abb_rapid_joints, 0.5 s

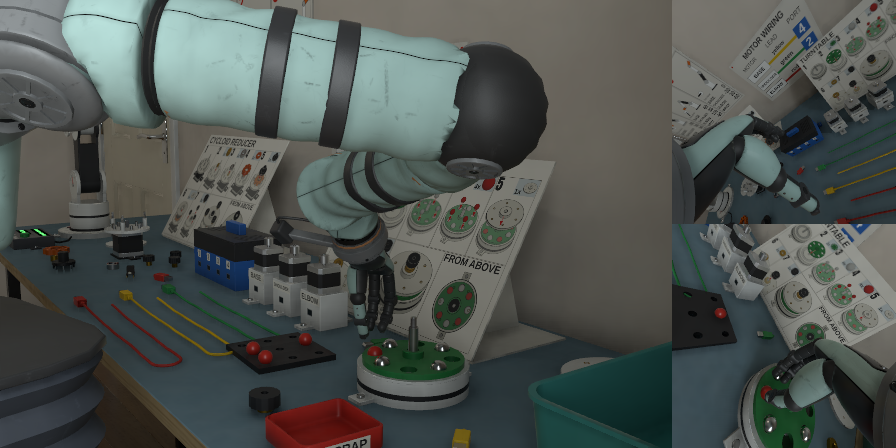R joints 64 67 -75 118 55 -69 93, 488 -199 75, 0 0 -100, 99 15 0, 18, tips 13 22 105, 21 52 106, 5 54 105. L joints 79 90 -43 118 113 -98 81, 479 292 365, -1 0 -100, -100 0 1, 81, tips 13 10 103, 18 -89 104, 3 -90 105. Torso joints 242. Base. Camera -202 -724 339, 76 64 -16, 64 -76 0
T_ROB_R: MoveAbsJ [63.7,67.1,-74.9,118.4,55.2,-69.1,92.5], vmax, fine, tool0;
T_ROB_R: g_MoveTo 18.1;
T_ROB_R: Set_thumb [12.6,21.9,105.2];
T_ROB_R: Set_index [20.7,51.6,106.0];
T_ROB_R: Set_middle [4.9,53.6,105.5];
T_ROB_L: MoveAbsJ [79.1,89.5,-43.4,117.8,112.8,-98.3,80.6], vmax, fine, tool0;
T_ROB_L: g_MoveTo 80.6;
T_ROB_L: Set_thumb [12.7,10.3,103.3];
T_ROB_L: Set_index [17.8,-89.0,104.3];
T_ROB_L: Set_middle [3.4,-89.5,105.2];
Set_torso [242.0];
Set_base [0.0,0.0,0.0];

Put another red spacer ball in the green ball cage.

T_ROB_R: MoveAbsJ [70.5,50.2,-76.0,111.9,64.4,-96.1,121.7], vmax, fine, tool0;
T_ROB_R: g_MoveTo 32.3;
T_ROB_R: Set_thumb [12.6,16.9,105.1];
T_ROB_R: Set_index [19.8,61.9,105.1];
T_ROB_R: Set_middle [4.9,61.6,105.5];
T_ROB_L: MoveAbsJ [79.5,89.6,-43.3,117.8,113.3,-98.7,80.7], vmax, fine, tool0;
Set_torso [239.9];
Set_base [0.0,-0.1,0.0];
